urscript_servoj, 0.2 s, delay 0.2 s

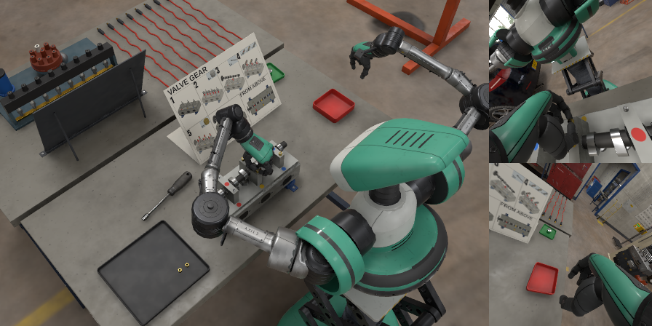R joints 122 87 -88 114 -102 86 -140, 472 -401 251, -1 0 -100, 97 -26 -1, 22, tips 15 21 124, 16 72 125, 6 44 74, -10 40 66, -21 39 60. L joints 106 33 -92 86 133 -102 -101, 427 86 153, -1 0 -100, 93 36 -1, 0, tips 18 -35 106, 19 -56 108, 7 -43 70, -9 -40 62, -21 -39 56. Torso joints 227. Base. Camera -257 697 1404, 47 -38 -80, -65 -76 -2
servoj([2.1366, 1.5131, -1.5375, 1.9863, -1.7887, 1.4935, -2.4386]) # right
rq_move(196) # right
set_thumb([0.015, 0.021, 0.124]) # right
set_index([0.016, 0.072, 0.125]) # right
set_middle([0.006, 0.044, 0.074]) # right
set_ring([-0.010, 0.040, 0.066]) # right
set_little([-0.021, 0.039, 0.060]) # right
servoj([1.8500, 0.5716, -1.6012, 1.4966, 2.3187, -1.7801, -1.7592]) # left
rq_move(255) # left
set_thumb([0.018, -0.035, 0.106]) # left
set_index([0.019, -0.056, 0.108]) # left
set_middle([0.007, -0.043, 0.070]) # left
set_ring([-0.009, -0.040, 0.062]) # left
set_little([-0.021, -0.039, 0.056]) # left
set_torso([0.227])
set_base([0.000, 0.000, 0.0000])

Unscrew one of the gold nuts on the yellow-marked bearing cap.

servoj([2.1374, 1.5134, -1.5367, 1.9862, -1.7881, 1.4944, -2.4391]) # right
set_index([0.016, 0.073, 0.125]) # right
servoj([1.9265, 0.8685, -1.6694, 1.7985, 2.2728, -1.2627, -1.0567]) # left
set_thumb([0.018, -0.041, 0.103]) # left
set_index([0.021, -0.048, 0.104]) # left
set_middle([0.007, -0.043, 0.066]) # left
set_ring([-0.010, -0.040, 0.058]) # left
set_little([-0.021, -0.040, 0.053]) # left
set_base([0.000, 0.000, 0.0002])
